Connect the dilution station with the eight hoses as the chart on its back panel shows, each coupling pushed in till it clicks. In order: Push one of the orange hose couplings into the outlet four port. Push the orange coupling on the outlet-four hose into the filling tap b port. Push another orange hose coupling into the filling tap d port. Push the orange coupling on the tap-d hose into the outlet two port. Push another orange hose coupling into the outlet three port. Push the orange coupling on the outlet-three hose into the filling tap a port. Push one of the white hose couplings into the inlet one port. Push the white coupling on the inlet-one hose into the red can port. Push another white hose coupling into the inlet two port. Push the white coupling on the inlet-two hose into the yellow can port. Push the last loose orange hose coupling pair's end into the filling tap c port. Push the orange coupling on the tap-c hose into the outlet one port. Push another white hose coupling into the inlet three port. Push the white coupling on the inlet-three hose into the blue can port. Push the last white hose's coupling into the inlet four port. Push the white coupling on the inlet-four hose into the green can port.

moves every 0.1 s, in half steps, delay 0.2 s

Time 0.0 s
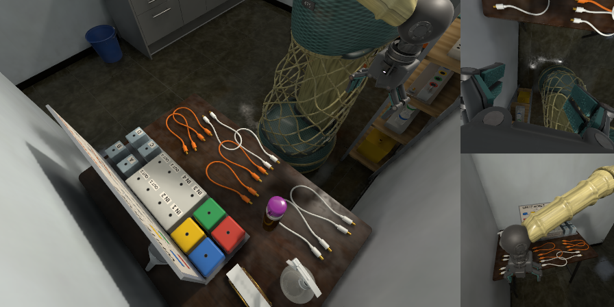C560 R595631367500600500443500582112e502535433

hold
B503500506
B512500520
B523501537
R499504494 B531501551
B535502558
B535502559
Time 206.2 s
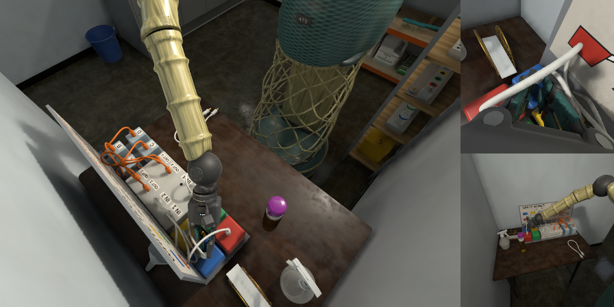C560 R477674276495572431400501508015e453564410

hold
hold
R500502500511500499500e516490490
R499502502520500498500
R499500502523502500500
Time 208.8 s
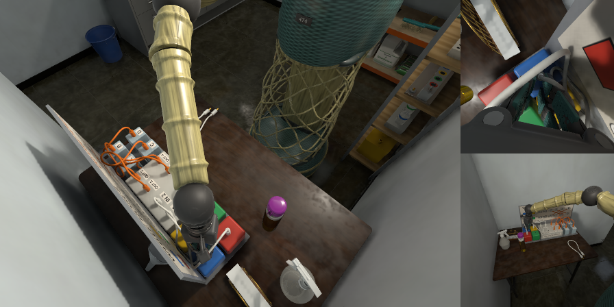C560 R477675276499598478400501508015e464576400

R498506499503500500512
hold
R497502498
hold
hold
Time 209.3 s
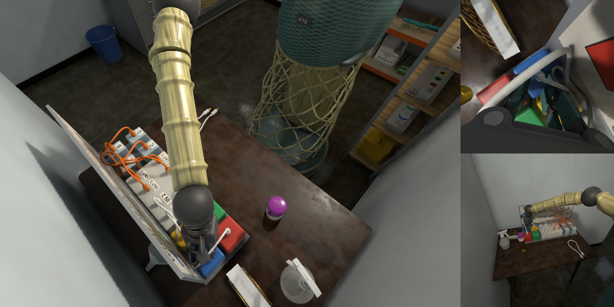C560 R476676276499598479400501508027e464577400

hold
R499500514
R502498527e484472513
R502492532e482466516
R502486530
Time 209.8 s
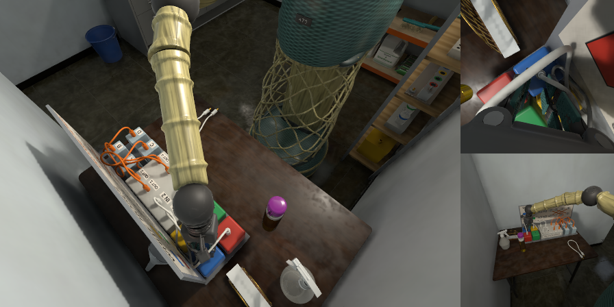C560 R477676278499598479400501508027e463574401

R501468521
R500442510
R502410507
R503388512503502500500
R496388530507504501500e492424529
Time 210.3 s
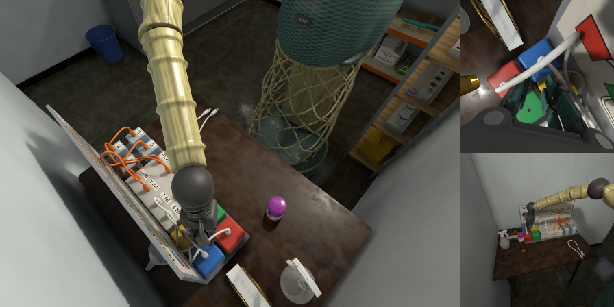C560 R477664283499598479400500508027e458563406

R493406553511508499500e487426536
R487444584517510498500e471438549
R480482612521512496500e459452557
R478502623525514494500
R481508626526516493500
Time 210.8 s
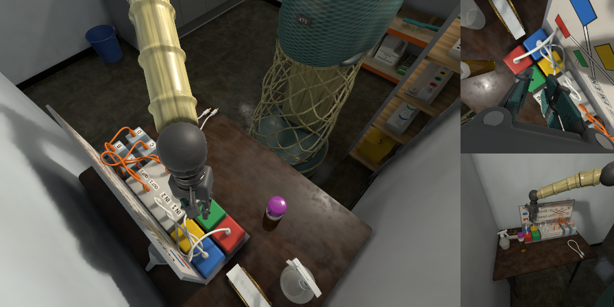C560 R474644301498599490401500515027e452545418

R484512626528518494500
R484516626529518493500e464480551
R485518624530518491500
R487520622530520491500
R487528622530520488500
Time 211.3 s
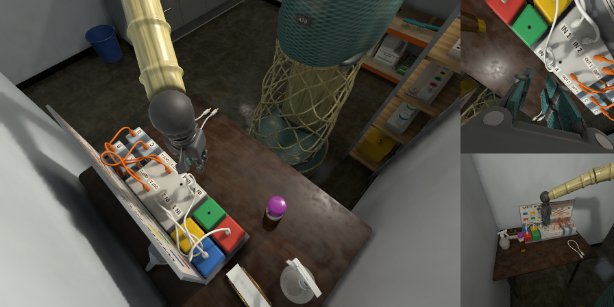C560 R470647335504599513405500531027e441539434

R486532620530520488500e461512548
R486536620530520488500e461516548
R487536618530518485500e459520552
R487536618528518484500e458524556
R486538620525518484500e458526559
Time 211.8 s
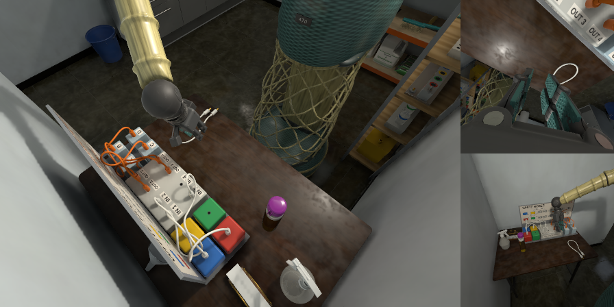C560 R466655367519592535412500548027e430542448

R486542620525518484500
R487544615522518485500
R488550614521516486500
R488554611518514487500e465540559
R490566602518512487500e470546550
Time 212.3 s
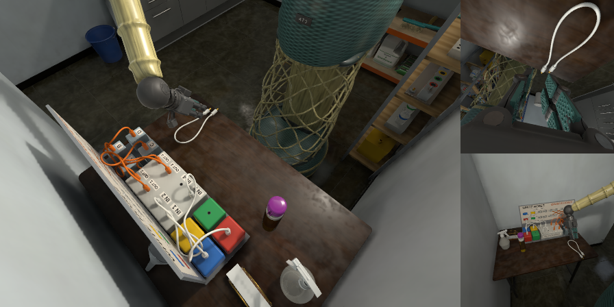C560 R462666398537579548421500561027e419550466

R491574585514512488500e474552538
R496570553
R497552520504502498500
R500530503
hold
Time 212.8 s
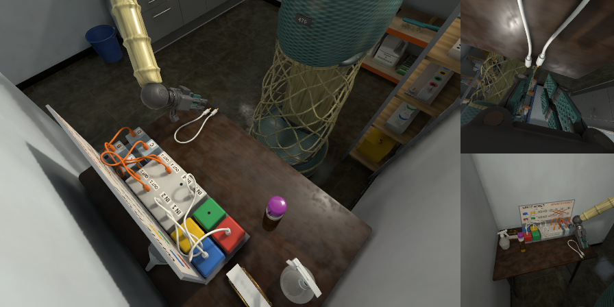C560 R460684417548571552426500567027e413562474

hold
hold
hold
hold
hold
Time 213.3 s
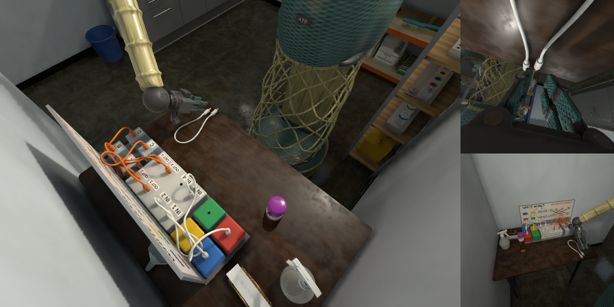C560 R460685416548571552426500567027e413563473

R515520510500502500500
R527540517500504500500
R523544516
R511538509
R505526504e500514490
R503516500e501506493
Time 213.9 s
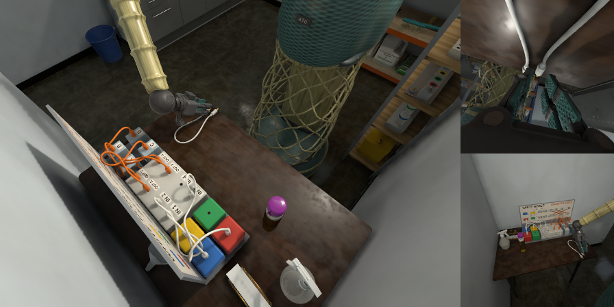C560 R464693419548570552427500569027e412568472

Re501502496
R502506501500500500474
hold
R502506501
hold
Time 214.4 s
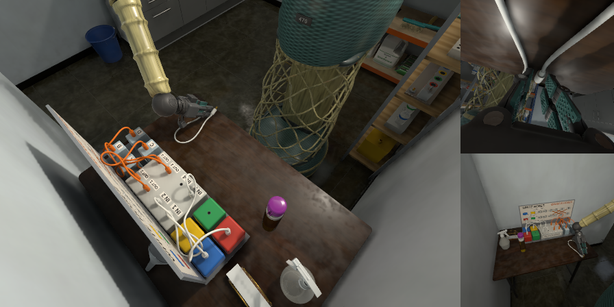C560 R464695419549570552427500569017e413569471

hold
hold
hold
hold
hold
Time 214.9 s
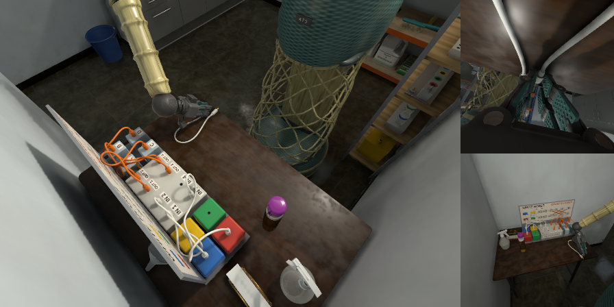C560 R464695419549570552427500569015e413569471

hold
hold
R501478498498500503500
R501448493493500505500
R499422466483500515500
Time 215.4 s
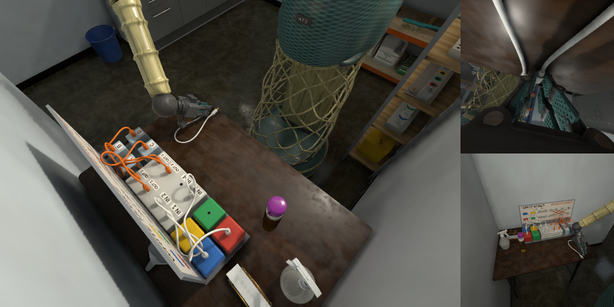C560 R464695419549571552427500569015e413567471

R497416433474500526500e519412508
R495426407469500532500e530410485
R494440393467500532500e533418475
R491448390463502534500e537422470
R491452393460502537500e543420468
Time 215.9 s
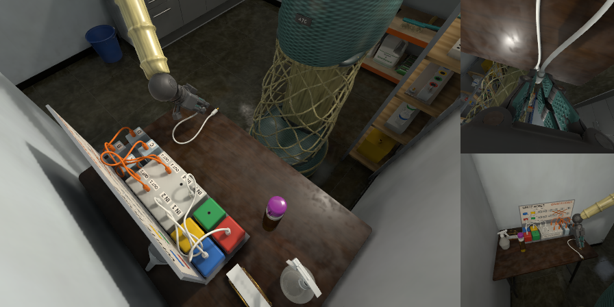C560 R463676404532588535427499569015e418547471

R492454391459500539500e552420460
R493458390458500540500e563418450
R492460391458500540500e573416441
R492460391458500540500
R491460390459502539500
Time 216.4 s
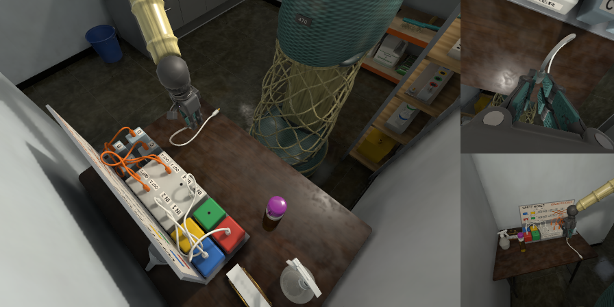C560 R461664374499600500428499569015e433525459

R492464388459502539500
R491466383462500538500e581470421
R492476386463500537500e556504427
R491516408465500534500e525546428
R493558435468500531500e498580429
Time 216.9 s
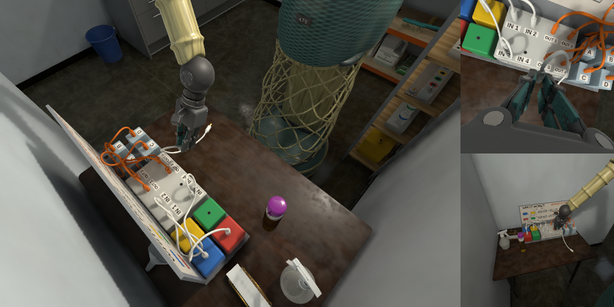C560 R459654344465587465429499570015e455515438

R498570465478500521500e485582445
R500560487490500510500
R500534500
R500512503
R500502500
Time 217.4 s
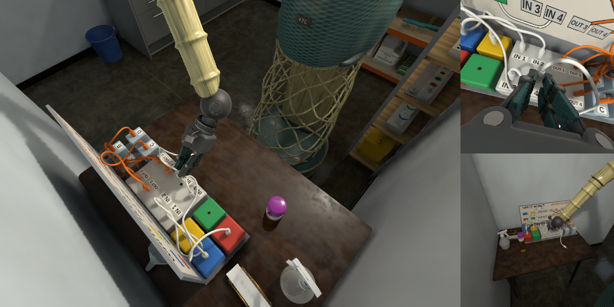C560 R458667332450571450429500570015e454530426

hold
hold
hold
hold
hold
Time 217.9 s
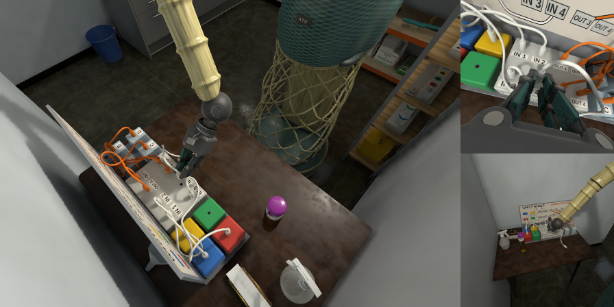C560 R458668332450571450429500570015e453531426

hold
hold
hold
R500502500
R500512500501500498500
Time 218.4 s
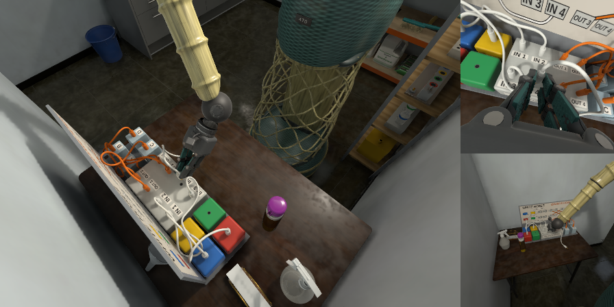C560 R458668332450571450429500570015e453531426

R498522499502500497500
R498524496502500497500
R498518496
R498508496
R498502499
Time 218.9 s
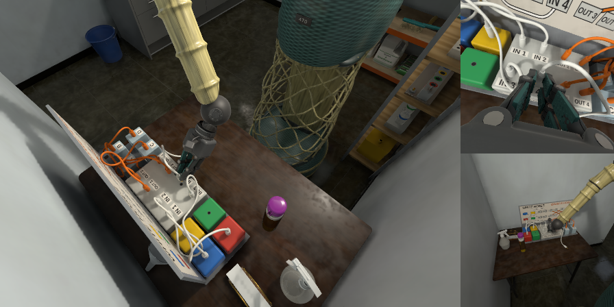C560 R457672331452573451429500570015e453534424

hold
hold
R498502496
R497504495
R495508493
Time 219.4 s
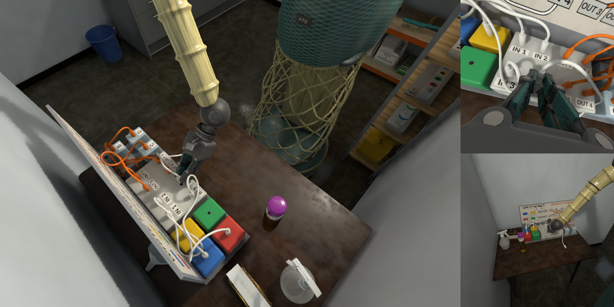C560 R457673331452573451429500570015e453534424

R495510493
R498508496
R500506500
hold
hold
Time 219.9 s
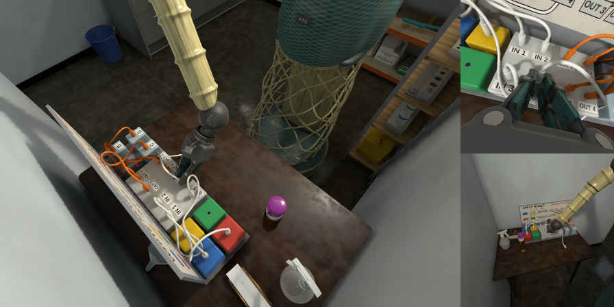C560 R456674329451573451429500571015e453536423

hold
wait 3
R502504501512500489500
R503504502522500479500e513474503
R503500502526500474500
R503498502527500473500
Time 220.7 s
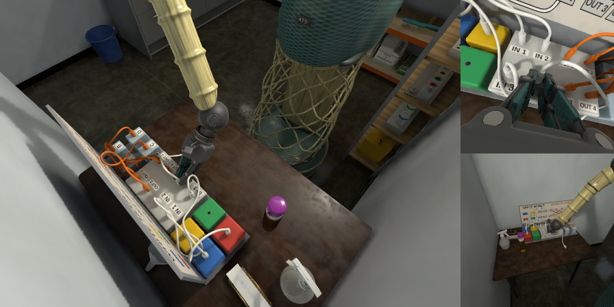C560 R456675329455577455429500570015e454534423

R502496501527500473500
R501492498526500474500
R501492498524500476500
R500492497523500475500
R500492497523498475500
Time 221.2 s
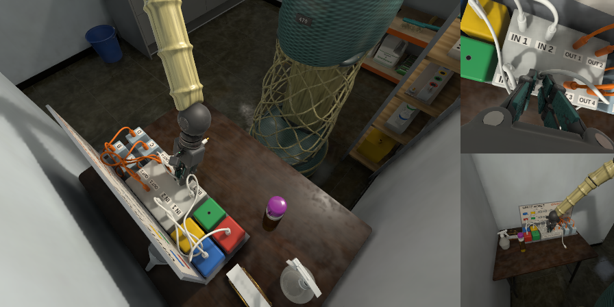C560 R456674329475594476429499571015e451534426

R500496497520498478500
R500504500509500489500
R502514501496500502500
R503522502492500507500
R502526504493500505500
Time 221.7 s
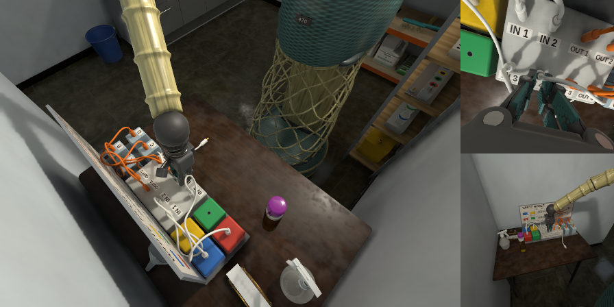C560 R456673329491599491429500570015e443542429

R500526503496498502500
R499526502498498503500
hold
hold
hold
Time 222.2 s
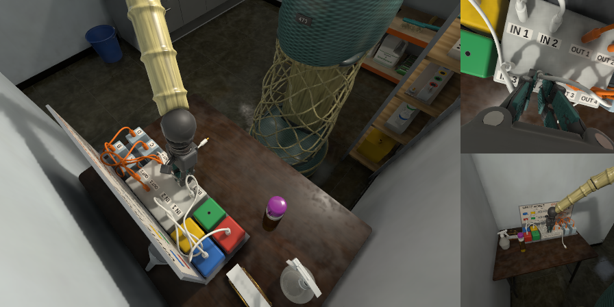C560 R456675330485598484428501570015e445540428

R499510502
R499506502503502500512e504502495
Re504502495
hold
R498500499
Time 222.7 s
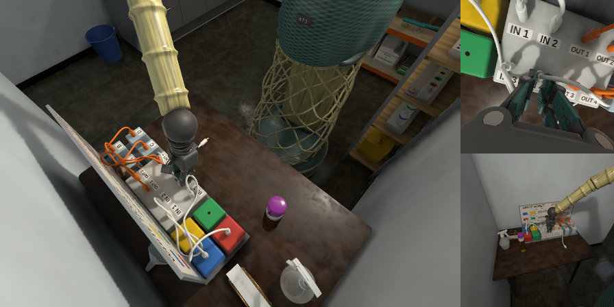C560 R456675330485598485429500570018e446540427

hold
hold
hold
R510500510
R519500521
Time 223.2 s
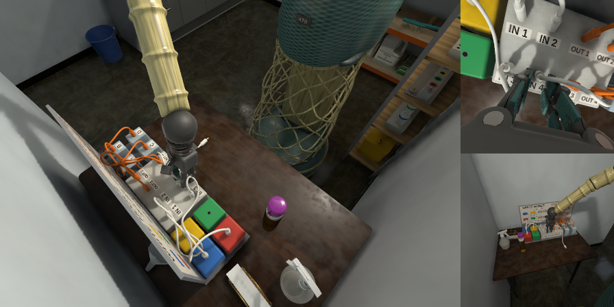C560 R456676330485598485429500571027e446540427

R522494523
R522486520
R514464514e506468515
R508442506e503460525
R505408504e500448538
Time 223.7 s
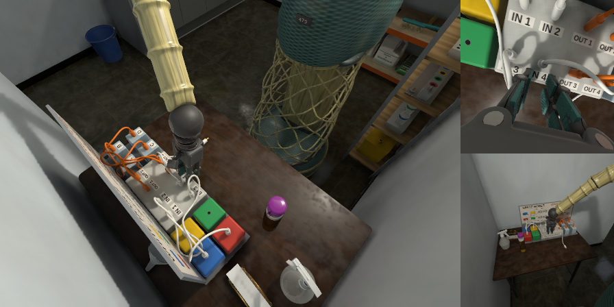C560 R460674334485598485429500570027e447534430

R507390511502500497500e496444550
R506404528514498486500e472474557
R504438547526496474500
R496496566535496466500
R495544580541496461500
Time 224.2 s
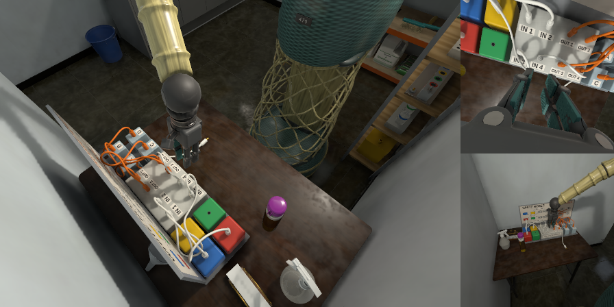C560 R462650339491599491428500570027e442526443

R497566584545496459500
R497566584545496459500e455594502
R497568584545496459500e463598496
R496574582544496461500e470600489
R495586573542496464500e478606483
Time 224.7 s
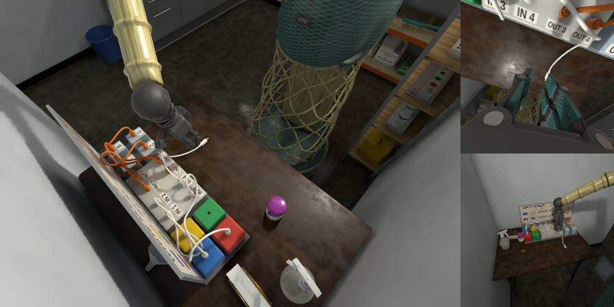C560 R461661361525593528426500567027e428549447

R496592563535496469500e487606474
R497582539523496480500
R500560516
R503530502
R503510500
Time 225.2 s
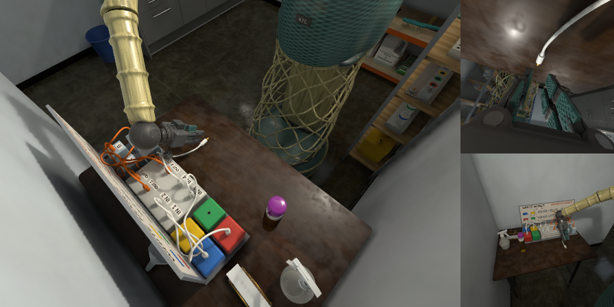C560 R459683376546571554424500565027e425572442

hold
hold
hold
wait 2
R517520511500502500500
R529540521501504498500
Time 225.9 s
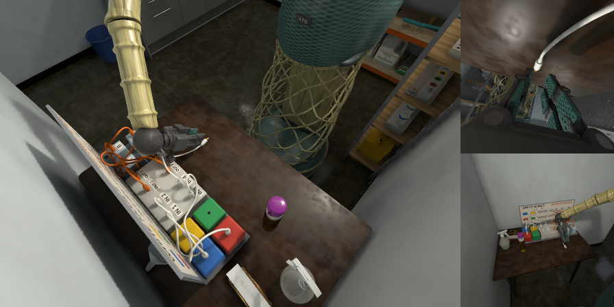C560 R460685376546571554424500564027e425573442

R523544519
R511538509500502500500
R505526504
R502516501e505504491
Re504496495
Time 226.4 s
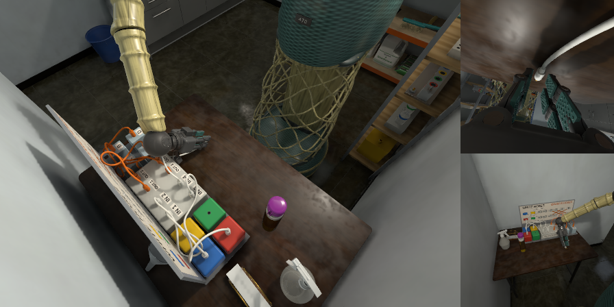C560 R464695379547570553425500566027e424579442

R500506500499500502490
R500506500500500500490
R500506500500500500476
hold
hold
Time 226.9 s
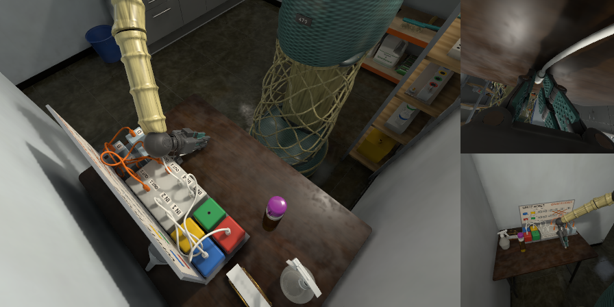C560 R464695379547570553425500566015e425578441

hold
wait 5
R502478501498500503500
R501450496495502506500
R508424471483504515500
R517416444473508524500e511404512
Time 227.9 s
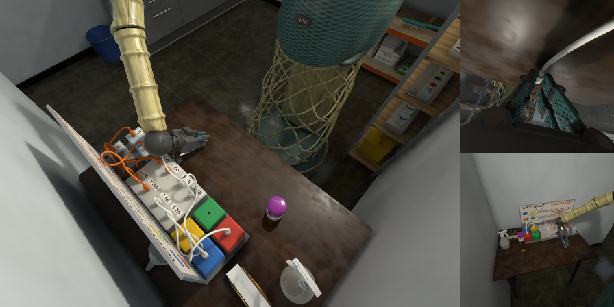C560 R464691379546573551425500567015e424574443

R523422421468510531500
R525436408465510534500
R527446406463510537500
R525444408463510540500e561400469
R524442412462510541500e577392462
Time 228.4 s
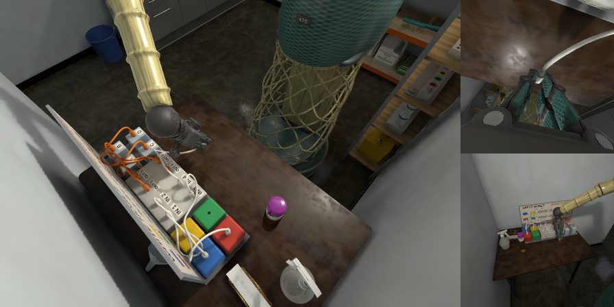C560 R470672358525594524431500573015e431549441

R523440411462512544500e593388457
R523440413463512542500e615390449
R522444415465510544500e633398443
R524452409465510547500e626430439
R526464403468512546500e600474436
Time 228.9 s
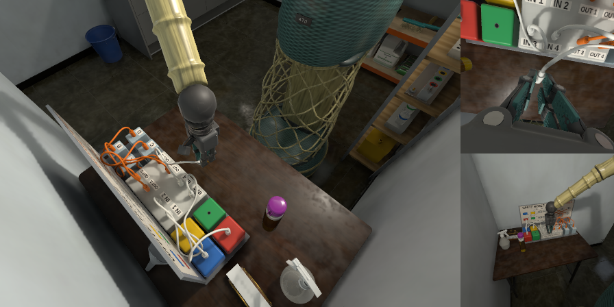C560 R476656334487599490439500579015e458521428

R527482399469510545500e583512428
R526500398471510543500e599524418
R519538418473510540500e614538409
R517572444477508538500e579572414
R510578472484504526500e515586443
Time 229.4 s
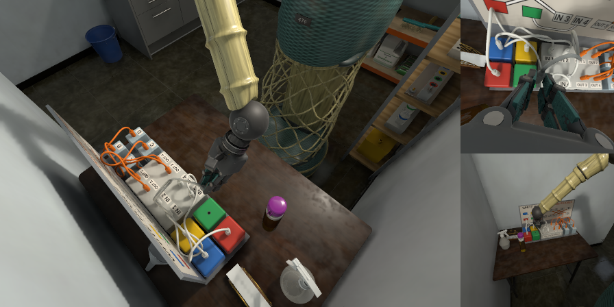C560 R482654309449580469448499585015e485523408

R500564490491502511500e474574472
R496536502e472544490
R502514504499500502500e490518497
R504502501
hold
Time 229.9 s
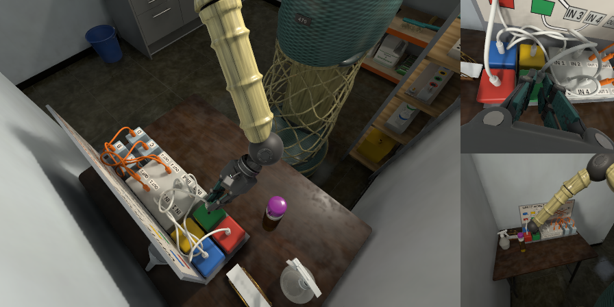C560 R484668305439571465450500587015e484538400

hold
hold
hold
R500500500
R499500502
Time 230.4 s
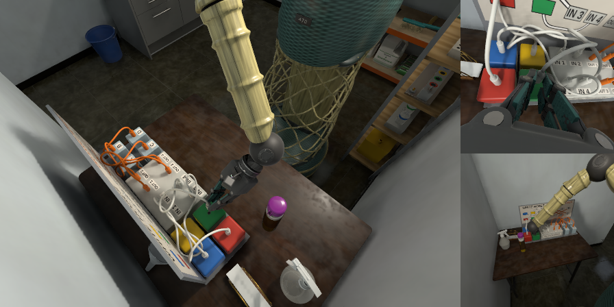C560 R484668305439571465450500587015e484538400

hold
hold
hold
hold
hold
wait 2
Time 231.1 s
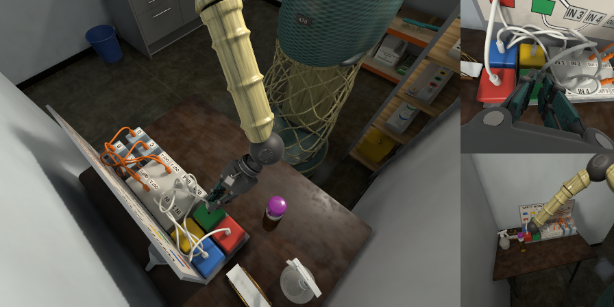C560 R483668306439571465450500587015e484538400

hold
hold
R501500498
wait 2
R502498501
R502500501
R502512501502500497500
R502524501502500494500
R498524499501500496500
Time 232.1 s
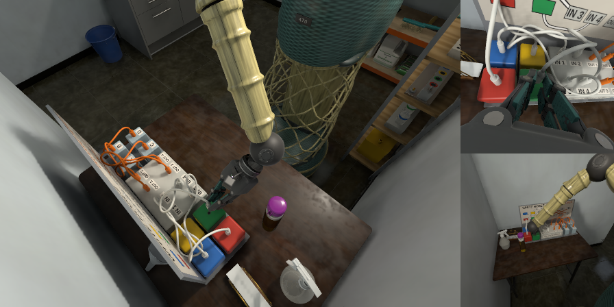C560 R484668306439571465450500587015e483539400

R495516496
R497508498
hold
hold
hold
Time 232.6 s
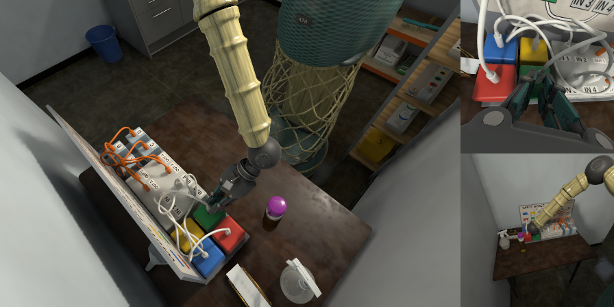C560 R483673305441573466450500587015e482542399

R498502499
R497506495503500500500
R494510495
R494510495
R495506496
R500506500
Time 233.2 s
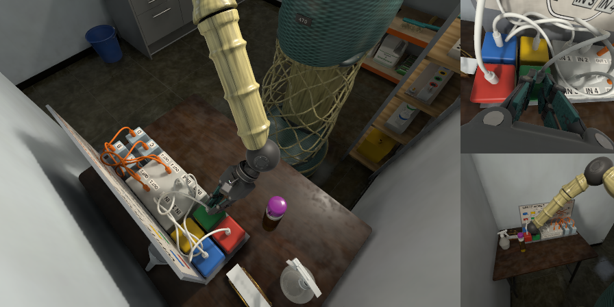C560 R482674304441574467450499587015e482544398

hold
hold
hold
R503502502508500486500
R506502502514500473500
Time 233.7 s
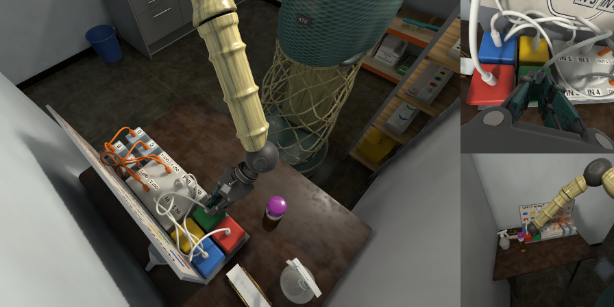C560 R482675304441573467450499587015e482544398

R503500502516500467500
R504500501518498468500
R503500500518498468500
R503498500518500468500
R501496498518500465500
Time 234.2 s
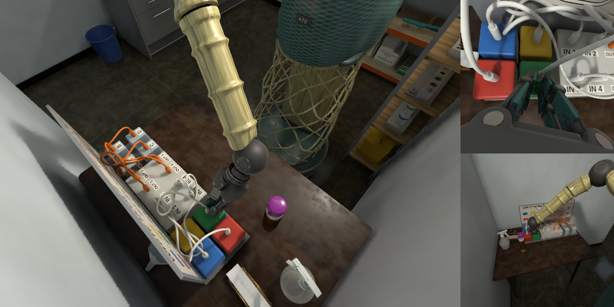C560 R482674304459588477450499586015e469548404

R501494498518500465500
R501494498518500468500
R501496498515500471500
R500506500506500487500
R502516501496498502500
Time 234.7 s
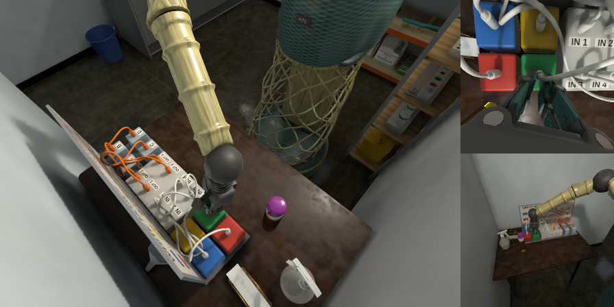C560 R482673304486599493450499587015e456560409

R503522502495498509500
R502526501497500507500
R500530500498500506500
R500530503499500504500
R500526503
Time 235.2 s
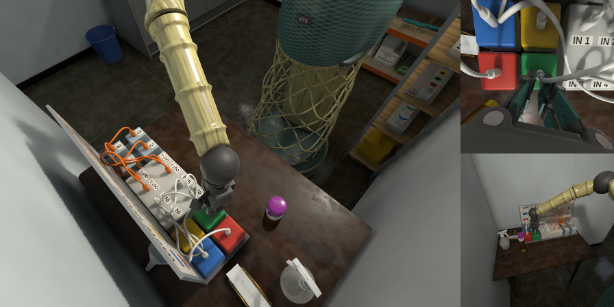C560 R482674304483598490450500586015e458558409

hold
hold
R502512501
R502506501502500497512
R502504501
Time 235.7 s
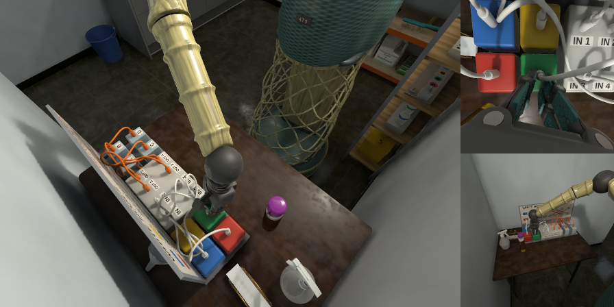C560 R482675304481598489450500586015e458557408

hold
R497498500500500500500
hold
hold
hold
